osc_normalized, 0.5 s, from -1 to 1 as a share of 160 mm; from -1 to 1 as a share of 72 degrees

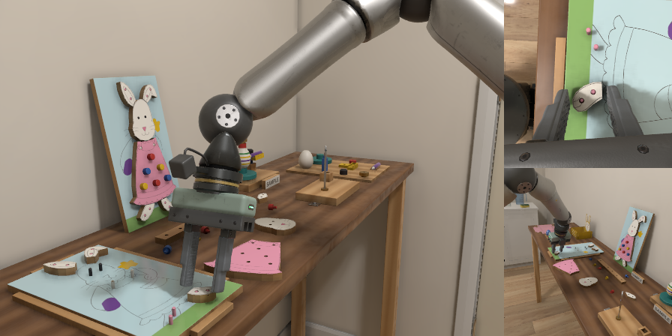R 511 178 838, -5 37 -93, 99 14 0, 38. Camera 160 632 1129, 50 -84 -23, -86 -51 -1

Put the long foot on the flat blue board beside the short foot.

[0.208, -0.563, 0.111, -0.056, -0.009, 0.032, 0.37]
